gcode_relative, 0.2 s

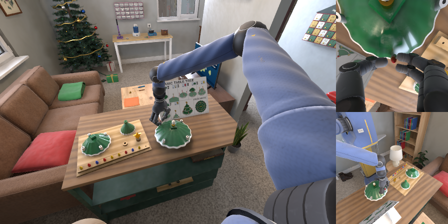R 809 -260 93, 0 0 -100, -39 92 0, 19, tips 0 -21 159, 15 20 160, -15 20 160. Camera 137 -39 785, 70 -29 -65, -38 -92 0

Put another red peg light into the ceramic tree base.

G91 G1 X-1.2 Y2.7 Z17.0 A0.0 B0.0 C0.8 S18.6
